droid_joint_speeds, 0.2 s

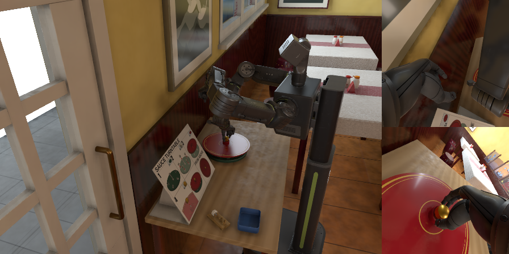R joints 107 -16 -136 87 -63 81 -1, 409 6 91, 0 0 -100, -8 -100 0, 37, tips 12 14 105, 20 63 106, 5 63 105, -8 34 48, -18 35 44. L joints 128 53 -108 121 93 -60 40, 468 131 360, 0 -1 -100, -87 50 0, 24, tips 13 -14 104, 13 -65 105, 5 -36 63, -8 -34 55, -17 -33 50. Torso joints 683. Base. Camera -182 1426 994, 44 -76 -47, -87 -49 -3

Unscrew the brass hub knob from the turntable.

[-0.04, 0.04, -0.39, -0.59, 1.48, -0.14, 0.90, 0.51, 0.000, 0.000, 0.000, 0.000, 0.005, 0.000, 0.000, 0.000, 0.000, 0.000, 0.005, 0.016, -0.001, -0.005, 0.013, 0.00, 0.00, 0.00, 0.01, -0.01, 0.01, 0.01, 0.70, 0.000, 0.000, 0.000, 0.000, 0.000, 0.000, 0.000, 0.000, 0.000, 0.000, 0.000, 0.000, 0.000, 0.000, 0.000, 0.004, 0.000, 0.000, 0.00]
